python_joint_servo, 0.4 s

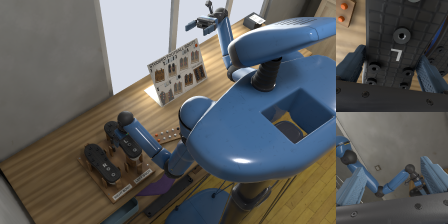R joints 17 47 80 117 -110 148, 565 -167 1445, -26 96 13, 93 29 -24, 94. L joints 15 6 109 1 -105 -7, 483 317 993, 17 2 -99, -13 99 0, 87. Torso joints 809. Base. Camera -356 683 2388, 49 -38 -79, -57 -82 4
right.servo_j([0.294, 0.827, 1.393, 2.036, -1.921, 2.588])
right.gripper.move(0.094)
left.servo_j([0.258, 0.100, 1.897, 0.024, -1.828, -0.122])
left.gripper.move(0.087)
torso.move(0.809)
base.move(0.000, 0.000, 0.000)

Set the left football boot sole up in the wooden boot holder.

right.servo_j([0.295, 0.826, 1.394, 2.037, -1.921, 2.589])
left.servo_j([0.263, 0.077, 1.779, 0.018, -1.692, -0.129])
left.gripper.move(0.077)
